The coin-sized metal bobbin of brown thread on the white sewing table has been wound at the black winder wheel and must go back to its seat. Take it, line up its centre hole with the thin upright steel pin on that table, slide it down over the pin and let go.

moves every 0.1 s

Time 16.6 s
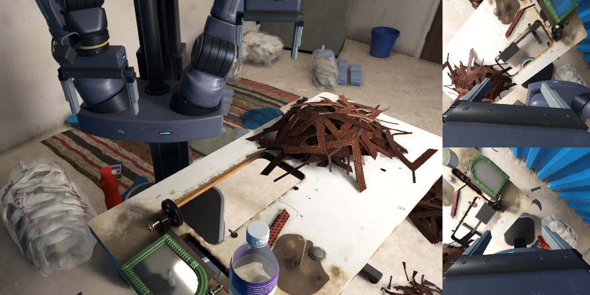C537 R442592403500600500400500504110e396522466 L526576438500600500400500504110e521520516

R499499501 L499499501
R496498500 L495502497501501499500
R490495502 L487506492502503499496
R481489503 L477510486504505498500
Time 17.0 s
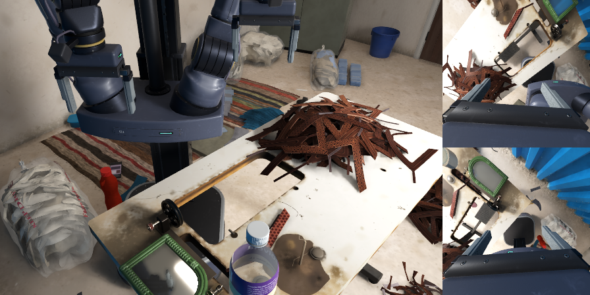C537 R439591403500600500400500504110e395522467 L523578435501600502400501507108e522520513

R474485503 L472514481506507497488
R469483502 L467518476507508497500
R469483502 L466521475507508497491
R473484502 L465523474507509497500
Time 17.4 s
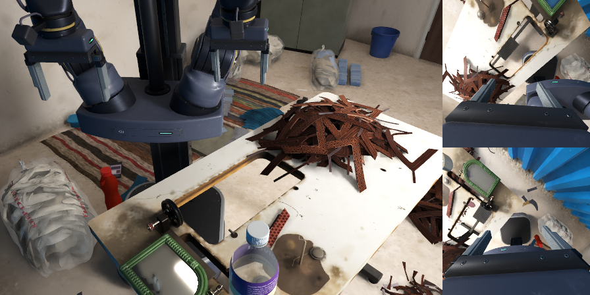C537 R427584404500600500400500504110e388520471 L509586425507599513402504519089e524519496

R480488502 L466524475507509497488
R488493502 L466526474507509496500
L466527474507509496489
L466528475507509497500
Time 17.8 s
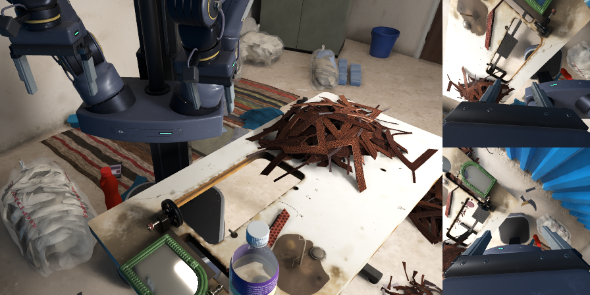C537 R423582404500600500400500504110e386519473 L495598413514596522406507532066e521522472

L467529475507509497490
L468528476507509497500
L469529476507509497491
L468531476507509497500
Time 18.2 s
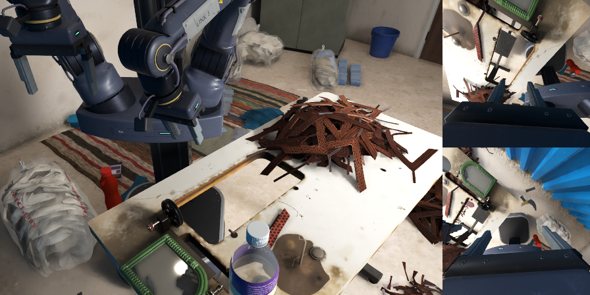C537 R423582404500600500400500504110e386519473 L481610402522593531411507545047e511531449

L470531476507509496495
L470532477507509496500
L471533477507509497500
L472534478507509497500
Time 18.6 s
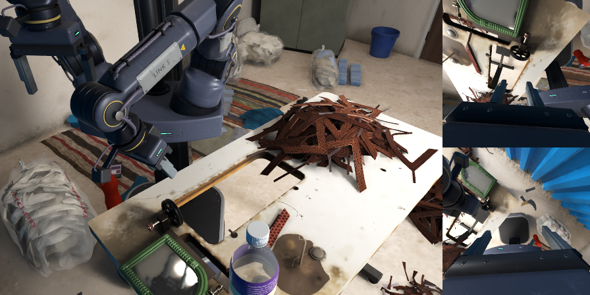C537 R423582404500600500400500504110e386519473 L468624392532587537418505557042e497546432

L473535478507509496500
L474536479507509497500
L475539480507509497500
L480537484507508497500
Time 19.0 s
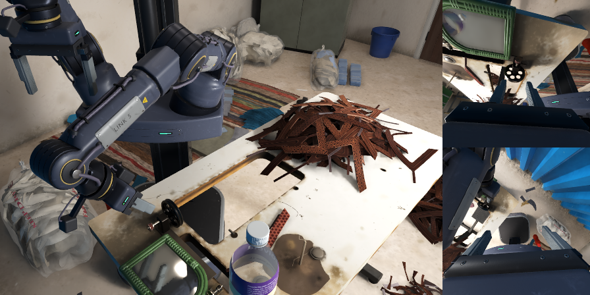C537 R423582404500600500400500504110e386519473 L458640383541581542426502568042e479567421

L485534488506508497500
L491528493504506498500
L496522498503505498500
L501513500
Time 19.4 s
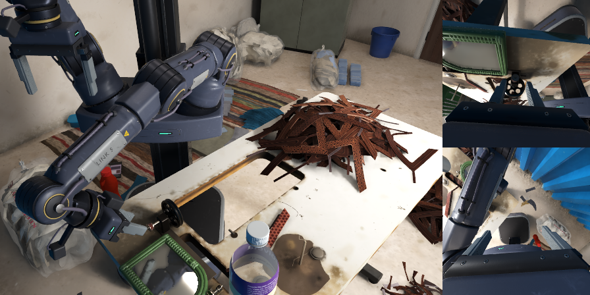C537 R423582404500600500400500504110e386519473 L454651380547577544432500573042e468585419

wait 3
L500499501
hold
hold
R501499502
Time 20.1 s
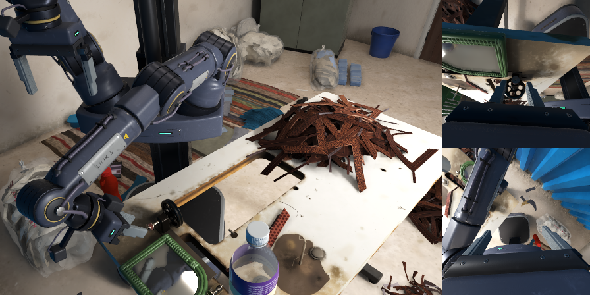C537 R423582404500600500400500504110e386519473 L454652380547577543432500573042e467586419

hold
hold
hold
R500499501 L505505505
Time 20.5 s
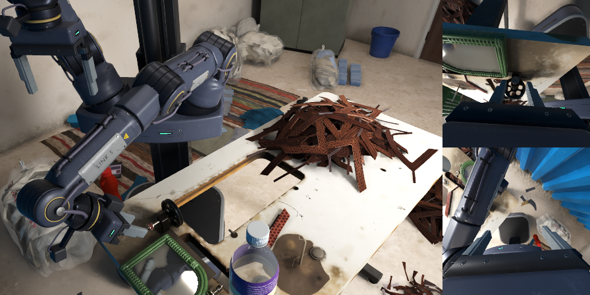C537 R423582404500600500400500504110e386519473 L454652380547577543432500574042e467586419

L510511508
L512514510
L510513509
L507510508
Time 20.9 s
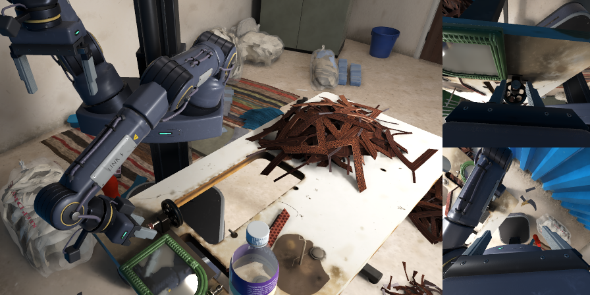C537 R423581404500600500400500504110e386519473 L459658384547577543432500574042e472583418

L505506505
L503503503
hold
hold
L500499501500500500468
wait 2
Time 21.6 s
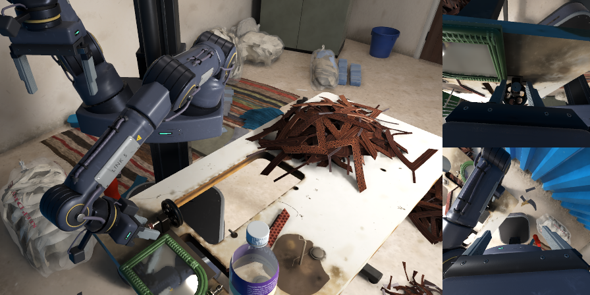C537 R423581404500600500400500504110e386519473 L460659385547577543432500573042e473582417

hold
hold
hold
hold
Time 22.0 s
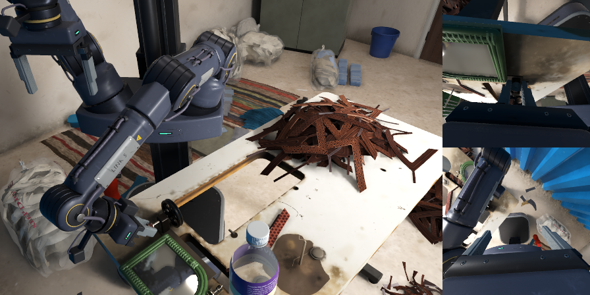C537 R423581404500600500400500504110e386519473 L460659385547577543432500573020e473582417

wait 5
L501499502
hold
hold
hold
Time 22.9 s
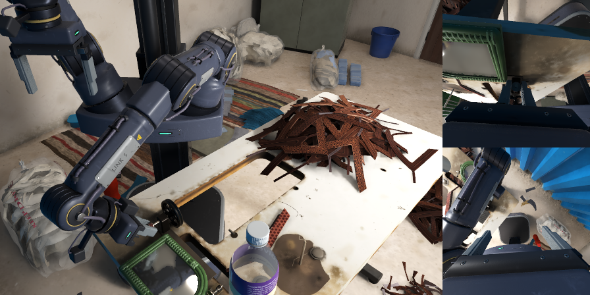C537 R423581404500600500400500504110e386519473 L460659385547577543432500573020e474582418

L498499500
L497499498
L494499496
L493499495
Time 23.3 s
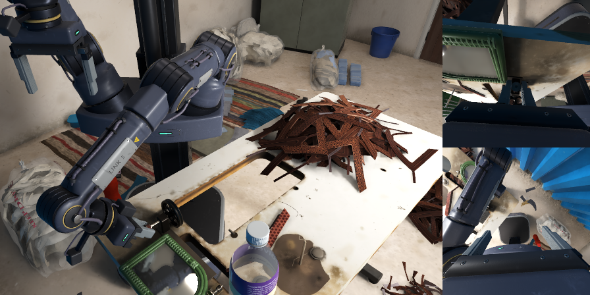C537 R423581404500600500400500504110e386519473 L458659383547577544432500573020e472584418

L492499494
L492497493
L495490493498499502500
L500482492495499504500
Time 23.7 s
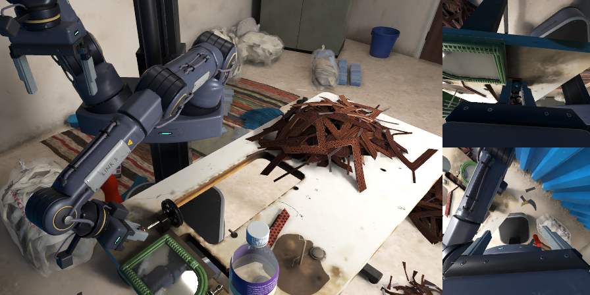C537 R423581404500600500400500504110e386519473 L455657380546578542432500573020e468588418

L511474492493498506500
L523471494492497507500e538457501
L536471495490496509500e552451504
L543473495489497510500e556452510
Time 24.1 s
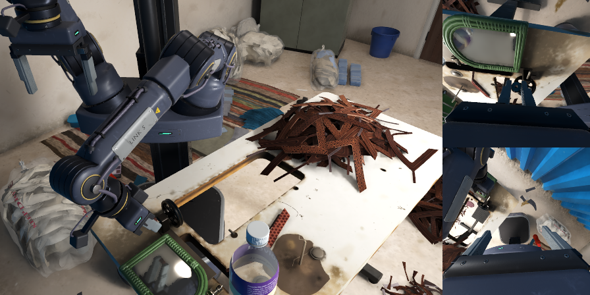C537 R423582404500600500400500504110e386519473 L466645377535588533429502570020e483570419

L547477495489497509500e554459515
L549481494489496509500
L552484494488496510500
L551488494489497510500
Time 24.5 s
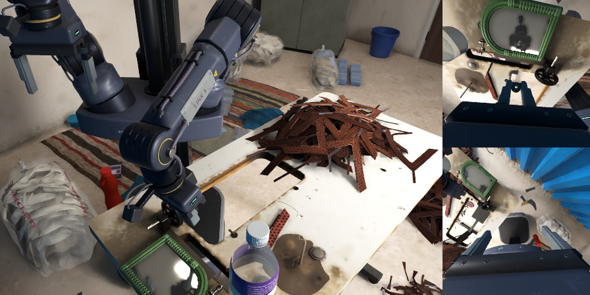C537 R423581404500600500400500504110e386519473 L487638374520596519425503566020e506554427

L551490494489497509500
L552492493488496509500
L552494493488496509500
L553496493488496510500
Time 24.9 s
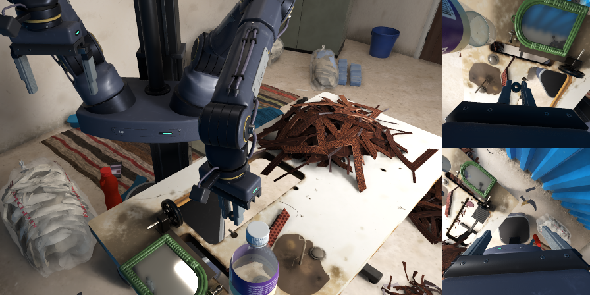C537 R423581404500600500400500504110e386519473 L509635371506600503421503561020e524547437

L552498493489497510500
L553500492488497510500
L552505492488496509500
L551508493488496509500e534512517
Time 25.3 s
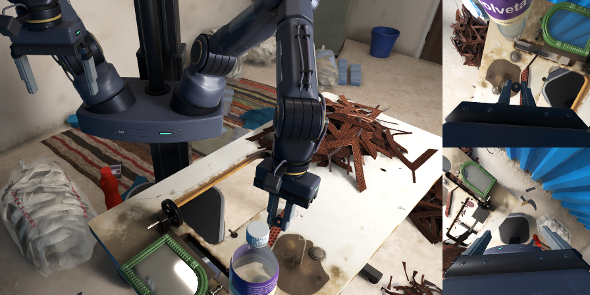C537 R423581404500600500400500504110e386519473 L532637367493599486418502557020e538547447

L540512494490497508500
L532515496492497507500
L518515497494498505500
L509513499495499503500
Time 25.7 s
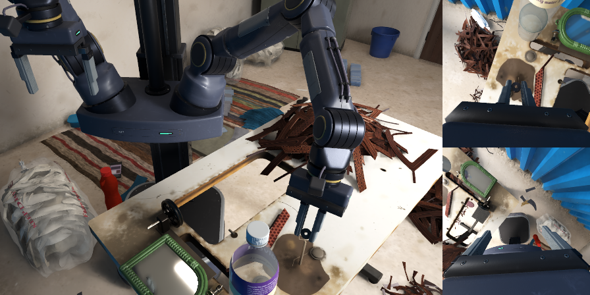C537 R423581404500600500400500504110e386519473 L543643365484596475416500554020e548553451

L502508500
hold
hold
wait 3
L498498501
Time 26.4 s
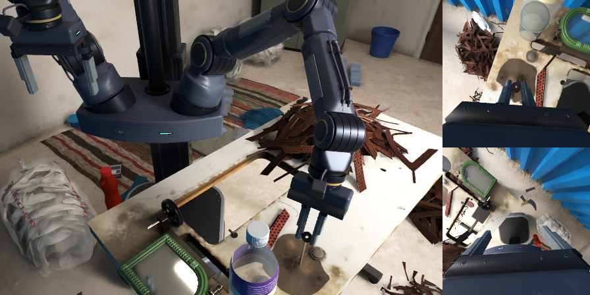C537 R423581404500600500400500504110e386519473 L544645365484595474416500554020e549554451

hold
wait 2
L499500501
L499503501
L498505501
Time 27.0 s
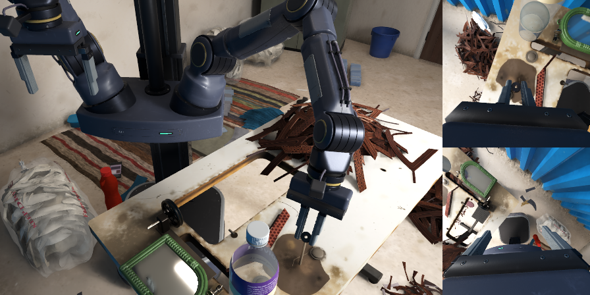C537 R423581404500600500400500504110e386519473 L544645365484595474416500554020e549554451

L498504501
L499503501
L500502502
L500501502
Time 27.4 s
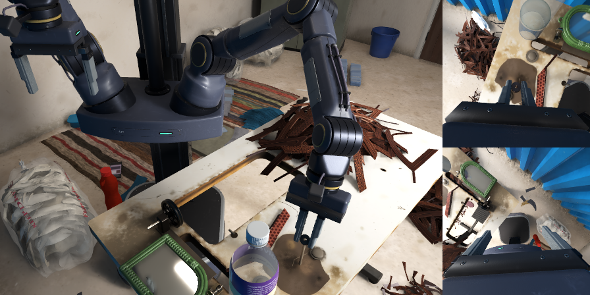C537 R423581404500600500400500504110e386519473 L543647365484595474416500554020e550555450

L500500502
L500500502499500501500
L499499502496500503500
L499499501492500505500
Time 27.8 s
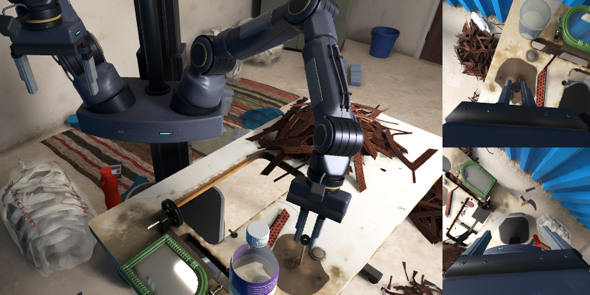C537 R423581404500600500400500504110e386519473 L544648366482594472416500554020e551555452

L499499501489500507500
L500499502487500509500
L500498501485500509500
L499498501485500509500
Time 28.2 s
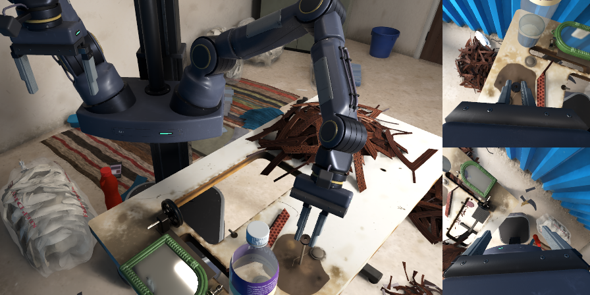C537 R423581404500600500400500504110e386519473 L544647366472585455416500554020e559558460

L499499501486500509500
L499500501486500509500
L499500501487500508500
L500500501488500507500
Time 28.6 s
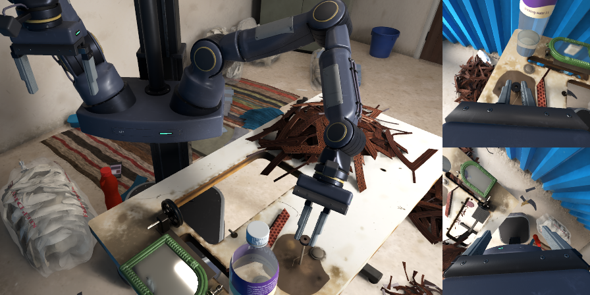C537 R423581404500600500400500504110e386519473 L544648366462570440415500553020e568568470

L499499501493500505500
L499499501497500502500
hold
hold
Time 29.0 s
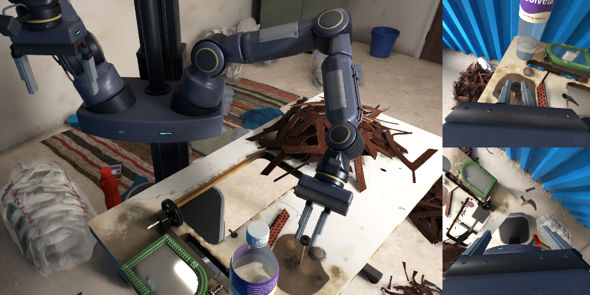C537 R423581404500600500400500504110e386519473 L544648366459564435416500554020e571573473

L499506501
L499514501
L499522501
L500525501
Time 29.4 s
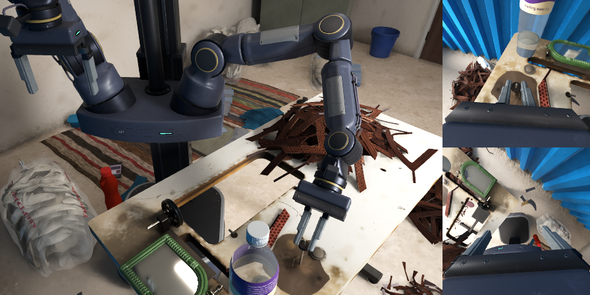C537 R423581404500600500400500504110e386519473 L544653366459564436416500554020e572577472

L499526501
L499525501
L499519500
L499513500500500500520
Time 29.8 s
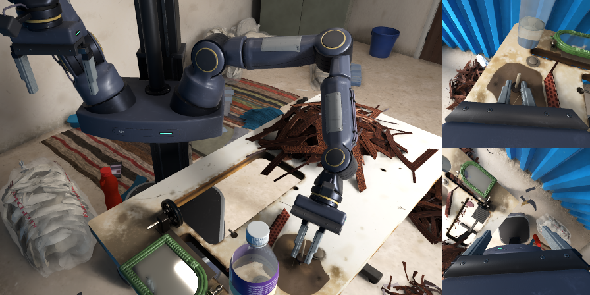C537 R423581404500600500400500504110e386519473 L544664366459564435416500554020e574585471

L499506501
hold
hold
hold
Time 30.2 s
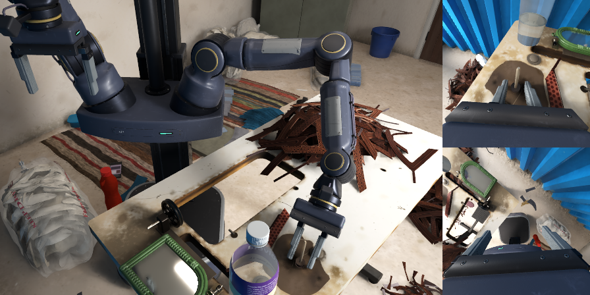C537 R423581404500600500400500504110e386519473 L544666366459564435416500554040e574587470

hold
hold
hold
hold
L502494505500500500503
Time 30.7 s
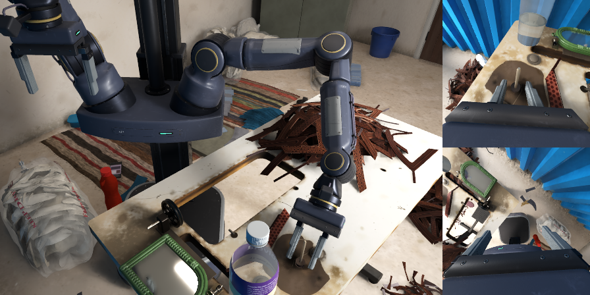C537 R423581404500600500400500504110e386519473 L544665366459564436416500554040e574587470

L505487510500500500509
L510479517
L513472522500500500516
L515468526
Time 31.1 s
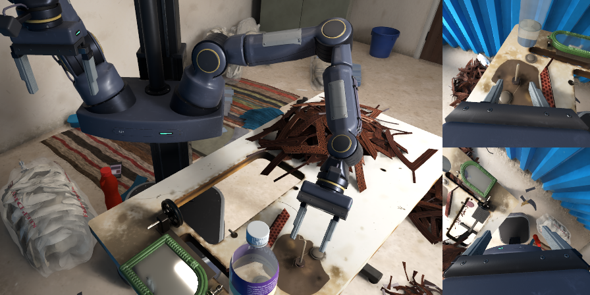C537 R423581404500600500400500504110e386519473 L549656373459565436416500553056e575580478

L515468526500500500504
L513472523
L509479517
L505488510
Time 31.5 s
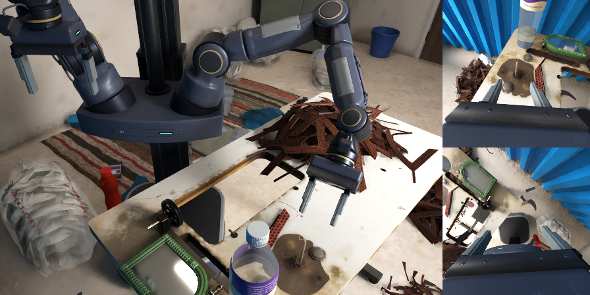C537 R423581404500600500400500504110e386519473 L554646382459565436415500553060e574571488

L501495504
hold
hold
hold
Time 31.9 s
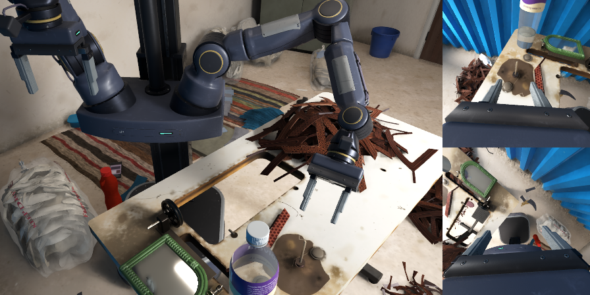C537 R423581404500600500400500504110e386519473 L554646382459565436416500554060e574571489

hold
hold
hold
hold
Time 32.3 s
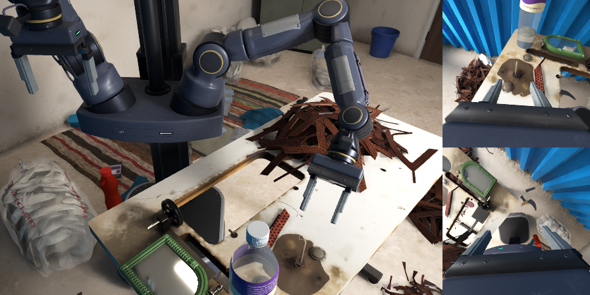C537 R423581404500600500400500504110e386519473 L554646382459565436416500554060e574571489

hold
hold
hold
hold
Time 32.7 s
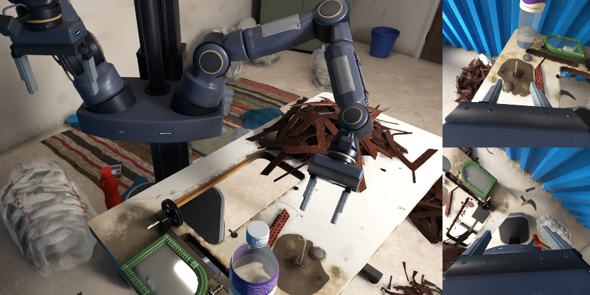C537 R423581404500600500400500504110e386519473 L554646382459565436416500554060e574571489

done
